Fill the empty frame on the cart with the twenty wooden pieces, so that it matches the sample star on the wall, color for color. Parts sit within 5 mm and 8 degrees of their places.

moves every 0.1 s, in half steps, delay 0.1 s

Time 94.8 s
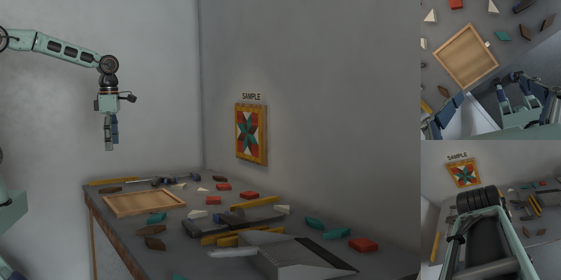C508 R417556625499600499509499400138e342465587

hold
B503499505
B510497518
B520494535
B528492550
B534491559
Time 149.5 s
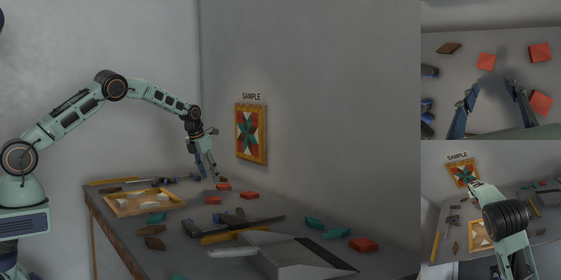C508 R502599691528594520557500418068e421507623

R547510544503550492500
R535516532501538493500
R524522524501528493500
R514516511500514496500
hold
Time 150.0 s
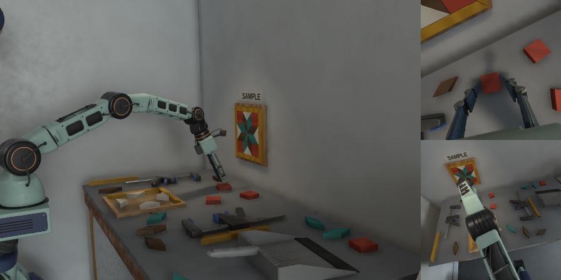C508 R512602700539592509523500403068e420522636

hold
hold
hold
R504508500
R507514501
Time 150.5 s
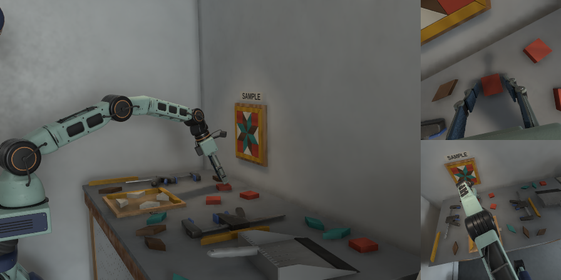C508 R512603701540591509522500402068e420523637

R505518502
R503516501
R500512500
R500506500502500499477
R500502500
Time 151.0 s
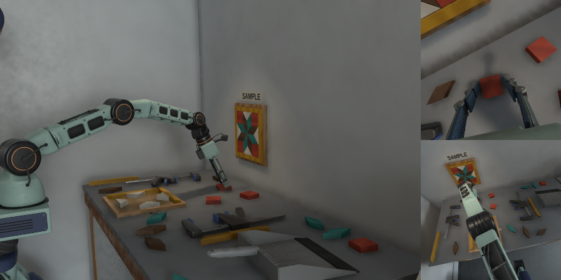C508 R513607701539591509522500402068e421526637

R500500500500500500500
R500502500
hold
hold
hold
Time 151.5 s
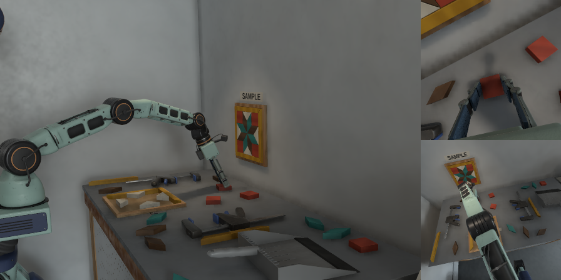C508 R513607701540591509522500402053e421526637

hold
R500492500
R497482499500498500500
R480472496500484500500
R459472488501470502500
R438472480501456502500e491404434
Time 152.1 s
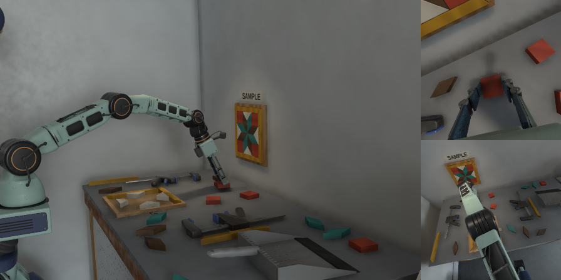C508 R510603700539591512530500405053e420521635

R425478476502444504500e495410418
R418480474500440504500e497426418
R418482474500440504500e502444420
R419484474500440504500
R421486473498440505500
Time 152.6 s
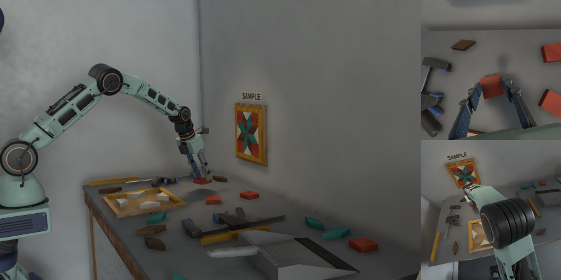C508 R489598693526592530574501433053e418498615

R418490472498438505500
R419494474498440505500
R421496473498442505500
R418500472498440505500
R418500472498438505500
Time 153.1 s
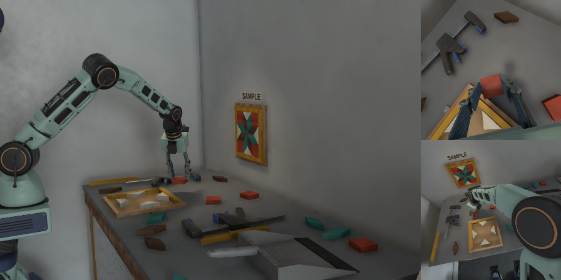C508 R467596686503593537599503483053e419491597

R420500471495438504500
R426502475495444504500
R432506477497450504500
R450514482497464504500
R465520487498474501500
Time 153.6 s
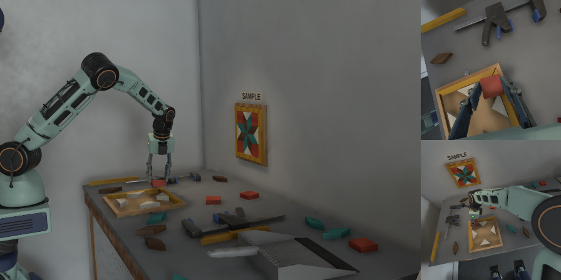C508 R446597679483594530594506535053e421492589

R484514494498486501500
hold
hold
hold
hold
R501504502498502501500
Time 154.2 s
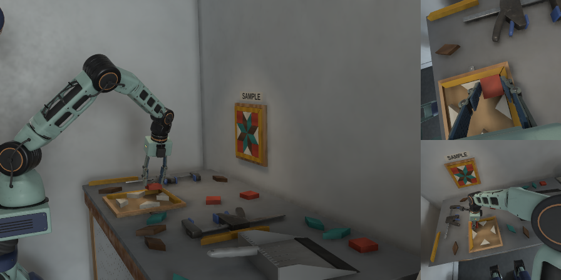C508 R443599677479594527590507543053e422493588

R504508503
R502512504
R501510502
R501506502
R502504504
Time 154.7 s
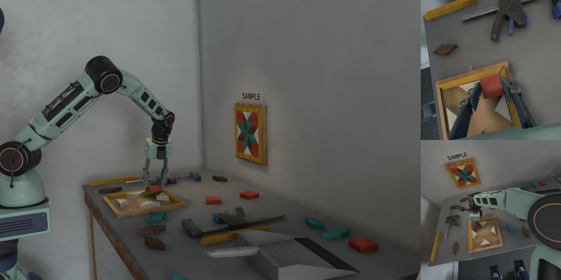C508 R444601678479594527590508542053e423494590

R501506502502500499500
R499510498507500497500
R500514496514502496500
R500512496515502495500
R501506497509500496500
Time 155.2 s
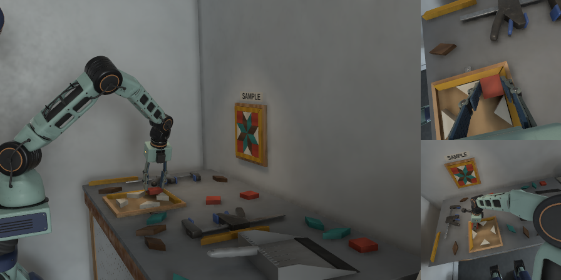C508 R443604678481593533591503542053e424495587

R502502499
R500500500500500500500
hold
R500500500500500500510
R500500500500500500507
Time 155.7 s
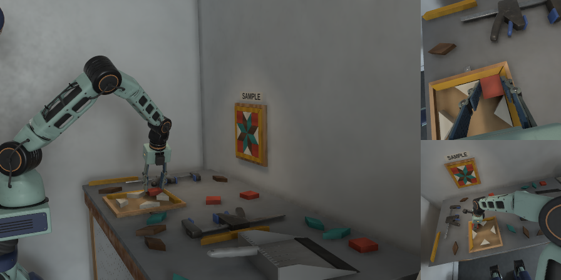C508 R443605677482592536591501542054e424495584

hold
R500500500
hold
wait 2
R500492500
R502482495500502500500
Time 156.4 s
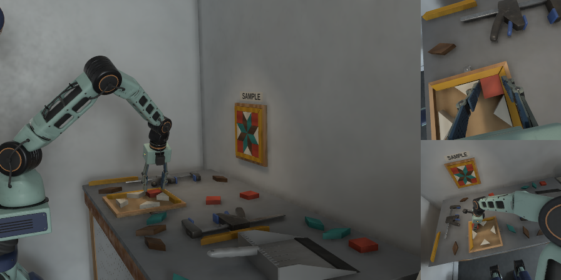C508 R443604677482592536591501542060e424495584

R508476465497514499500
R515476433497526499500
R520480409495536498500
R523488399493542499491
R525490392493544499500
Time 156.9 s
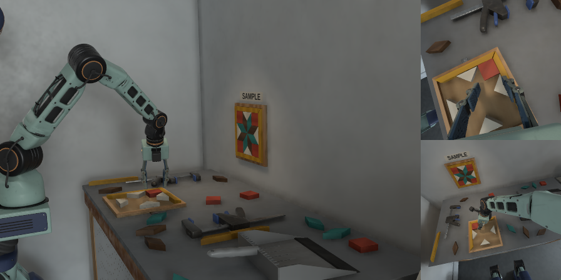C508 R447599662492593536598501521060e415486577

R525492392494542501500
R525492392492544502500
R526492389492544502500e442472479
R525492392492542502500e448476482
R525492393493544503500
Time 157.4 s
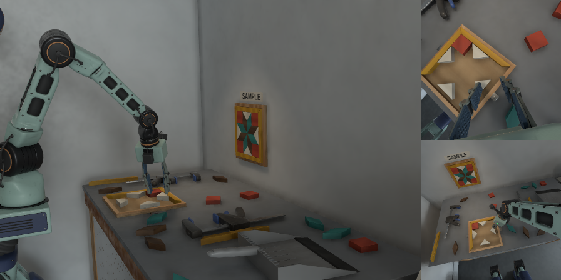C508 R454596628507595530597501474051e394474567

R525492393493544503500
R524492390493544503500
R524492390493544503500
R525494392493544503500
R525496393494542505500
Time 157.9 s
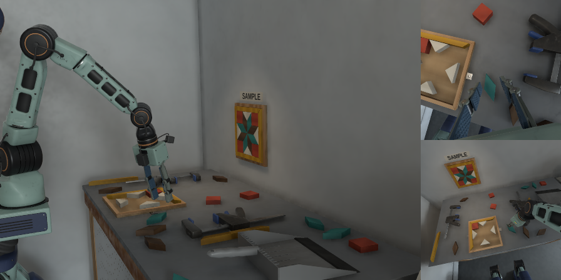C508 R461593598515597520577501436051e385470566

R524498390494544505500
R524502390494544505500
R525502392494544505500
R525504392496544506500
R525504392496544506500
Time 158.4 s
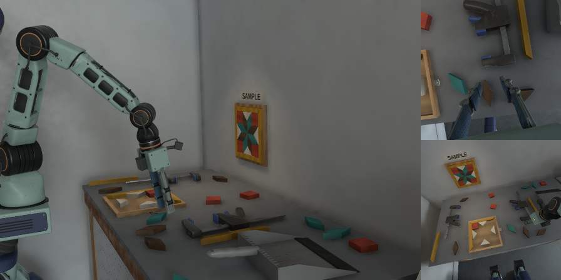C508 R467593571516598510548501412051e385471564

R524506390496546506500e523518469
R524506390496544506500
R525508392496544506500
R525510392498544505500
R524510390499546507500
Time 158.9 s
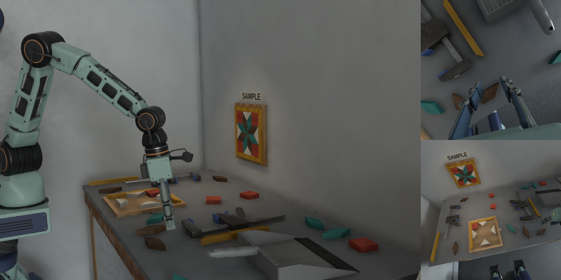C508 R474595537511599501502501400051e394478554

R522510391499544507500
R523510392500544504500
R523510392500544504500
R524510390501544506500
R525510392501544506500
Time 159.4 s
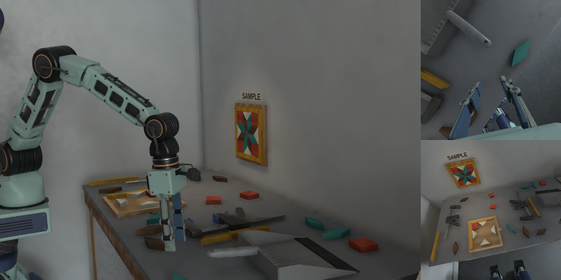C508 R479598510505600499464501407051e403487545

R522510395502544504500e536566450
R521512398502542504500
R515520418502532504500
R511524448501520502500
R506516475499510498500
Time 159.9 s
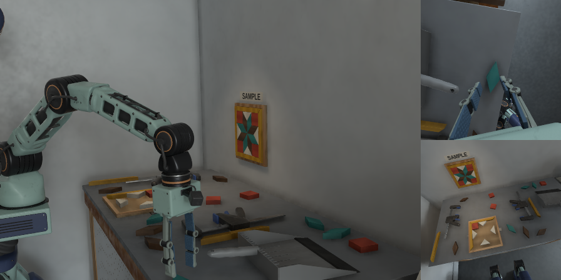C508 R484602485500600501434500425051e414506533

R502506490497504499500
hold
hold
hold
R499510503
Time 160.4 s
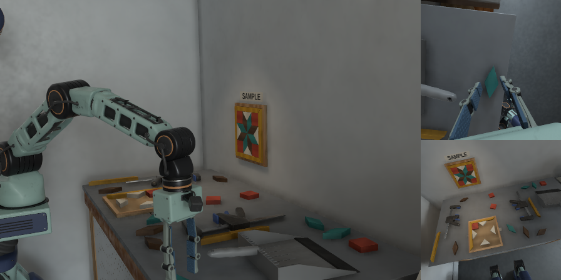C508 R485603483500600500431500427051e416510531

R495520504
R496524502
R500518500
R500510500
R500504500500500500477
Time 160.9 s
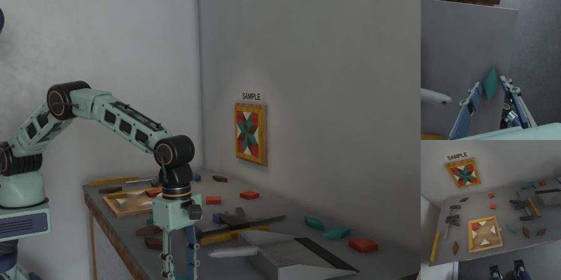C508 R484608483500600500431500427051e416510531

R500502500
R500502500
hold
hold
hold
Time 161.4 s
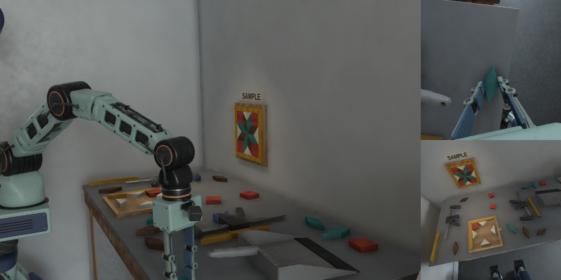C508 R484608483500600500431500427037e416510531

hold
R500492500
R498480505
R493474532500488500500
R483474563500472500500
R476478586500462500500
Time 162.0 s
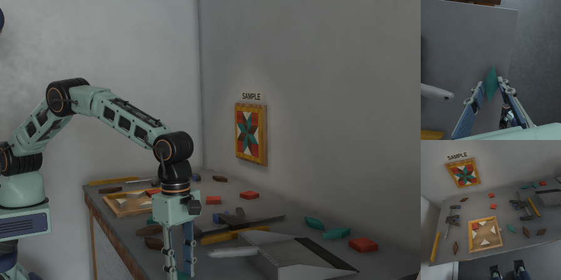C508 R484605486500600500434500425037e414507533

R473482599500458500500
R475486602501456502500
R472486606501456502500
R471488604501456502500e465454534
R472488601501456502500
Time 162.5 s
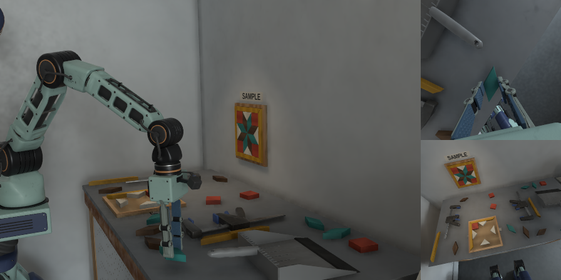C508 R477600513501600499469500405037e405489545

R472486601501456502500
R473486603501456502500
R471486604501456502500
R472490601503456501500
R472490601503456501500
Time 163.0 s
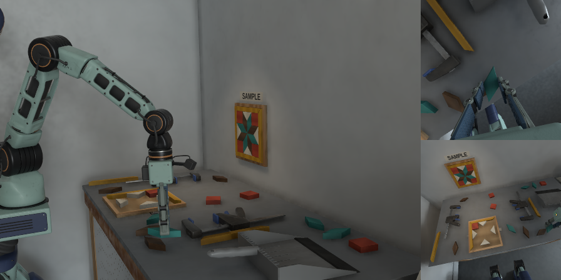C508 R468596544500600499515499401037e395477558

R471490604501456502500
R471492604500456500500
R472496606500454500500
R471496604501456502500e486488522
R471498604501456502500
